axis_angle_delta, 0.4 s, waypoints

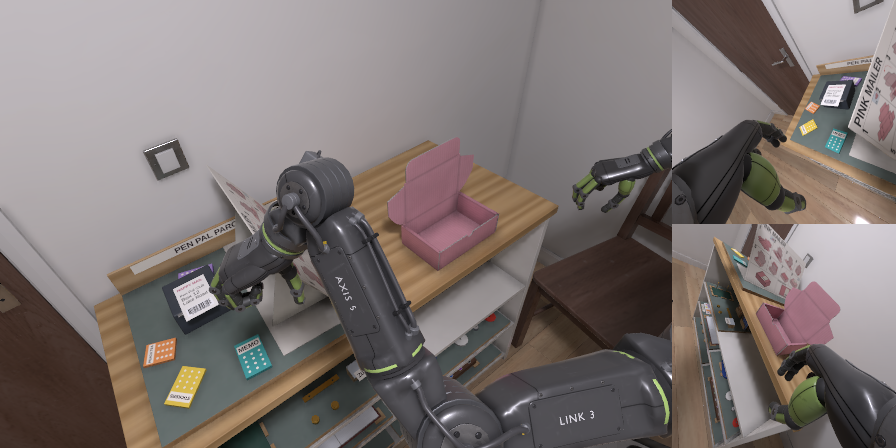R 384 -171 129, 14 13 -98, 69 69 19, 40, tips 15 19 124, 24 74 125, 7 74 126, -10 40 66, -22 39 60. L 420 614 341, 0 0 -100, -57 -82 0, 81, tips 15 1 125, 24 -95 125, 6 -95 125, -10 -40 66, -21 -39 59. Base. Camera 29 669 785, 68 -32 -66, -51 -85 -12

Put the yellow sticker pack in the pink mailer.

right position: 0.0 0.0 0.0; rotation: 0.97 0.22 0.09 0.1; gripper: 4.0; thumb: 0.0 0.0 0.0; middle: 0.0 0.0 0.0; ring: 0.0 0.0 0.0; little: 0.0 0.0 0.0
left position: -0.6 2.0 1.0; rotation: -0.04 0.17 0.98 6.5; gripper: 8.0; thumb: 0.0 0.0 0.0; index: 0.0 0.1 0.0; middle: 0.0 0.0 0.0; ring: 0.0 0.0 -0.1; little: 0.0 0.0 -0.1
base: 0.0 0.0 0.0
